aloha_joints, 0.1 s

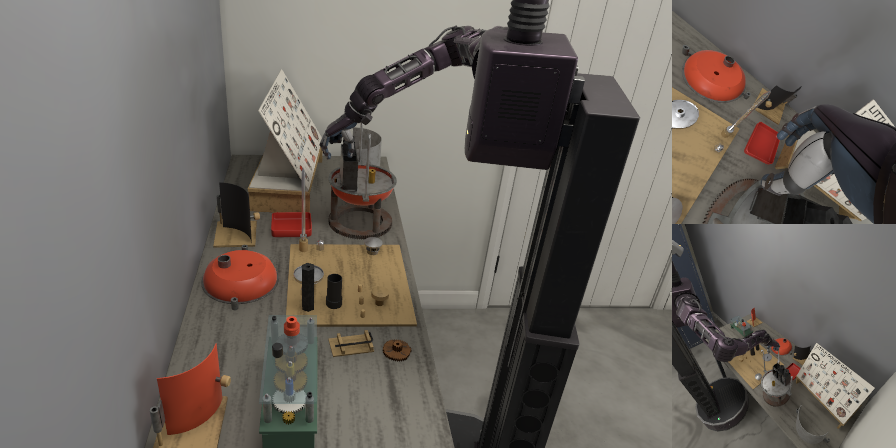R joints 51 76 -78 108 48 -45 43, 446 -336 301, -10 -6 -99, 99 8 -10, 46, tips 13 10 105, 20 68 106, 5 69 105, -8 34 55, -18 33 50. Torso joints 922. Base. Camera 170 1115 983, 16 -84 -52, -98 -20 3
[0.894, 1.324, -1.363, 1.879, 0.837, -0.778, 0.744, 0.57, 0.013, 0.010, 0.105, 0.020, 0.068, 0.106, 0.005, 0.069, 0.105, -0.008, 0.034, 0.055, -0.018, 0.033, 0.050, 0.922, 0.000, 0.000, 0.000]

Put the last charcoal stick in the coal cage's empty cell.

[0.939, 1.218, -1.431, 1.908, 0.810, -0.813, 0.700, 0.57, 0.013, 0.010, 0.105, 0.020, 0.068, 0.106, 0.005, 0.069, 0.105, -0.008, 0.034, 0.055, -0.018, 0.033, 0.050, 0.921, 0.000, 0.000, 0.000]
